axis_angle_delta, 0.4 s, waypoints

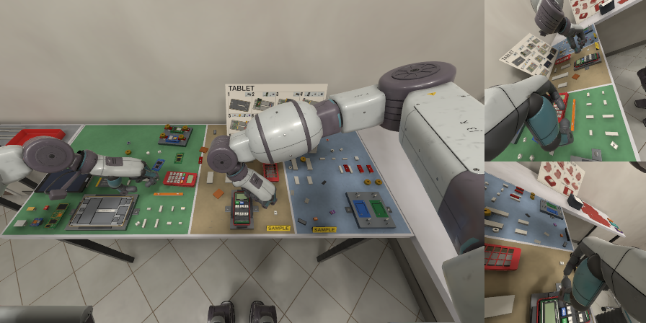R 407 -59 57, 1 0 -100, -48 -88 0, 1, tips 23 41 134, 27 69 137, 9 55 81. L 429 343 114, 0 0 -100, -44 90 0, 12, tips 24 -35 133, 26 -81 135, 9 -54 92. Base. Head 0 53. Camera 122 0 666, 60 0 -80, 0 -100 0

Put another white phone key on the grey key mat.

right position: -2.7 4.0 -1.1; rotation: -0.01 0.00 1.00 21.5; gripper: 0.1; thumb: 0.1 0.6 -0.2; index: 0.1 -0.5 -0.3; middle: 0.0 0.0 0.0
left position: 0.0 0.0 0.0; rotation: -0.77 -0.63 0.13 0.1; gripper: 1.2; thumb: 0.0 0.0 0.0; index: -0.1 0.0 0.0; middle: 0.0 0.0 0.0
